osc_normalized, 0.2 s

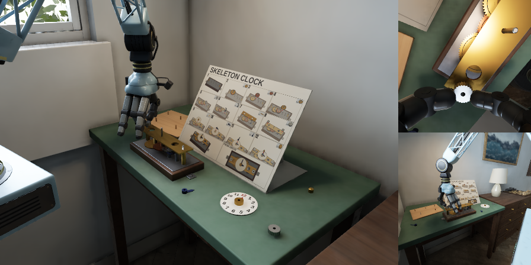R 611 78 98, -1 -1 -100, -97 -26 1, 18, tips 0 -23 159, 30 95 176, 0 17 161, -30 105 172. Base. Camera -81 -659 494, 74 54 -40, 59 -80 0

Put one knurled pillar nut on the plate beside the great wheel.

[-0.001, 0.001, -0.014, 0.000, 0.000, 0.000, 0.98, 0.000, 0.000, 0.000, 0.000, 0.000, 0.000, 0.000, -0.004, -0.007, 0.000, 0.000, 0.000, 0.000, 0.000, 0.000]
